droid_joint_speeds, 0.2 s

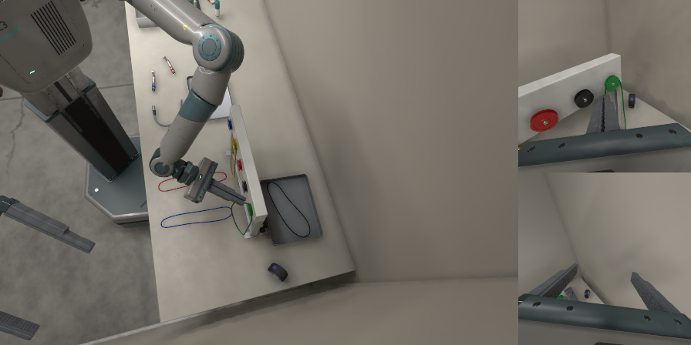R joints 154 -13 143 130 -56 -63 62, 648 -322 1462, 90 19 -39, 10 -96 -25, 128. L joints 91 2 -133 97 -152 91 139, 727 53 1072, 87 27 -41, 30 -95 0, 2. Torso joints 913. Base. Camera 849 -178 1949, -14 36 -92, 80 59 11

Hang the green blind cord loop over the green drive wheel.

[-0.01, 0.00, 0.00, 0.01, 0.02, -0.01, -0.02, 0.00, -0.18, -0.15, 0.11, -0.51, 0.28, 0.01, -0.07, 0.97, 0.008, 0.000, 0.000, 0.00]
